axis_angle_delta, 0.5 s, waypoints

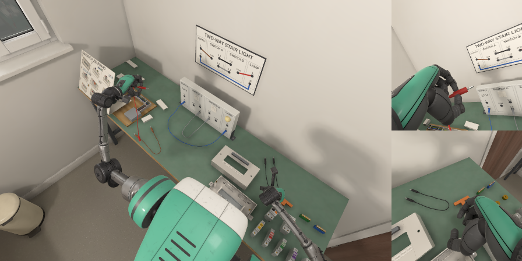R 458 -101 176, 24 45 -86, 57 -78 -26, 14, tips 18 27 107, 17 68 108, 6 44 74, -10 40 66, -21 39 59. L 341 618 465, 65 -1 -76, -70 -40 -59, 2, tips 19 -34 106, 19 -56 107, 7 -45 62, -11 -43 56, -22 -42 51. Base. Camera -61 -67 1146, 46 38 -80, 66 -75 2

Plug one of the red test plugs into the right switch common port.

right position: 0.0 0.0 0.0; thumb: 0.0 -0.1 0.1; index: 0.0 0.0 0.0; middle: 0.0 0.0 -0.1; ring: 0.0 0.0 -0.1; little: 0.0 0.0 0.0
left position: 0.0 0.0 0.0; gripper: 0.0; thumb: 0.1 -0.5 -0.3; index: 0.1 0.4 -0.2; middle: 0.0 0.0 0.0; ring: 0.0 0.1 0.0; little: 0.0 0.0 0.0
base: 0.0 0.0 0.0
